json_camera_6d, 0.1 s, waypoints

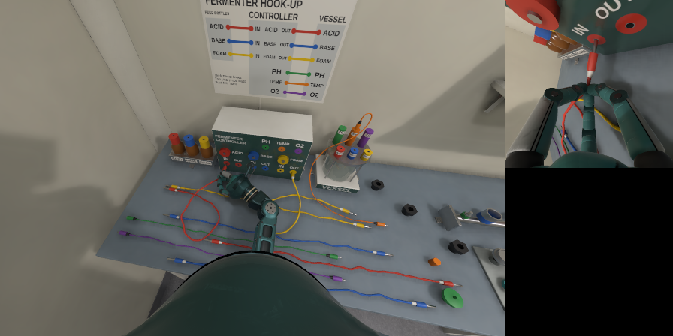R -126 47 780, -68 -19 71, 30 80 51, 0, tips 0 -11 154, 5 3 153, -7 4 153. Base. Camera 695, 0 -62 -79
{"arm": {"position": [-0.126, 0.047, 0.780], "rotation": [0.667, -0.562, 0.489, 0.304, 0.804, 0.510], "gripper": 0.000, "thumb": [0.000, -0.011, 0.154], "index": [0.005, 0.003, 0.153], "middle": [-0.007, 0.004, 0.153]}, "base": [0.000, 0.000, 0.000]}

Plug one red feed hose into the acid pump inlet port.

{"arm": {"position": [-0.119, 0.033, 0.786], "rotation": [0.697, -0.552, 0.458, 0.298, 0.804, 0.515], "gripper": 0.034, "thumb": [0.000, 0.018, 0.135], "index": [-0.027, -0.016, 0.124], "middle": [0.024, -0.014, 0.125]}, "base": [0.000, 0.000, 0.001]}
